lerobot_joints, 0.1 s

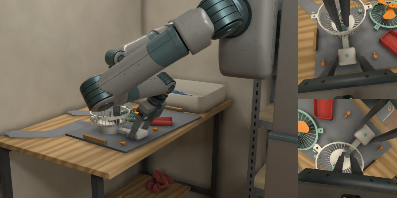R joints 79 6 -103 79 81 -74 -136, 609 50 73, 0 0 -100, -52 85 0, 23. L joints 54 26 -97 123 21 -93 96, 493 56 32, 50 -2 -87, -5 -100 0, 72. Torso joints 786. Base. Camera -400 1298 569, 54 -80 -25, -83 -56 0
{"right_j1.pos": 79.0, "right_j2.pos": 6.2, "right_j3.pos": -103.2, "right_j4.pos": 79.1, "right_j5.pos": 81.3, "right_j6.pos": -73.9, "right_j7.pos": -136.0, "right_grip.pos": 18, "left_j1.pos": 54.2, "left_j2.pos": 25.9, "left_j3.pos": -97.4, "left_j4.pos": 123.0, "left_j5.pos": 20.6, "left_j6.pos": -92.8, "left_j7.pos": 96.1, "left_grip.pos": 56, "t1.pos": 785.6, "forward.pos": 0.0, "left.pos": 0.0, "turn_left.pos": 0.0}

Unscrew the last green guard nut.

{"right_j1.pos": 79.6, "right_j2.pos": 6.2, "right_j3.pos": -103.9, "right_j4.pos": 79.4, "right_j5.pos": 81.8, "right_j6.pos": -73.4, "right_j7.pos": -143.7, "right_grip.pos": 11, "left_j1.pos": 54.2, "left_j2.pos": 25.8, "left_j3.pos": -97.5, "left_j4.pos": 123.0, "left_j5.pos": 20.3, "left_j6.pos": -92.9, "left_j7.pos": 96.1, "left_grip.pos": 48, "t1.pos": 785.3, "forward.pos": 0.0, "left.pos": -0.1, "turn_left.pos": 0.0}
